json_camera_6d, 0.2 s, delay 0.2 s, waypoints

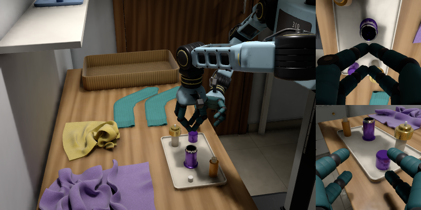R 178 47 1194, -35 63 -69, -93 -16 33, 49, tips 19 -32 131, 19 32 131, -19 32 131, -19 -32 131. L 99 59 1010, 2 88 48, -98 12 -16, 0, tips 19 7 131, 19 -6 131, -19 -6 132, -19 6 132. Base. Camera 1466, -3 -88 -48
{"right": {"position": [0.178, 0.047, 1.194], "rotation": [-0.099, -0.759, -0.643, -0.931, -0.157, 0.329], "gripper": 0.049, "thumb": [0.019, -0.032, 0.131], "index": [0.019, 0.032, 0.131], "middle": [-0.019, 0.032, 0.131], "ring": [-0.019, -0.032, 0.131]}, "left": {"position": [0.099, 0.059, 1.010], "rotation": [0.199, 0.465, -0.863, -0.980, 0.115, -0.164], "gripper": 0.000, "thumb": [0.019, 0.007, 0.131], "index": [0.019, -0.006, 0.131], "middle": [-0.019, -0.006, 0.132], "ring": [-0.019, 0.006, 0.132]}, "base": [0.000, 0.000, 0.000]}

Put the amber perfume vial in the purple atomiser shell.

{"right": {"position": [0.178, 0.047, 1.194], "rotation": [-0.099, -0.759, -0.643, -0.931, -0.157, 0.329], "gripper": 0.049, "thumb": [0.019, -0.033, 0.131], "index": [0.019, 0.032, 0.131], "middle": [-0.019, 0.032, 0.131], "ring": [-0.019, -0.032, 0.131]}, "left": {"position": [0.106, 0.054, 1.000], "rotation": [0.199, 0.465, -0.863, -0.980, 0.117, -0.163], "gripper": 0.000, "thumb": [0.019, 0.007, 0.130], "index": [0.019, -0.003, 0.129], "middle": [-0.019, -0.003, 0.129], "ring": [-0.019, 0.003, 0.129]}, "base": [0.000, 0.000, 0.000]}
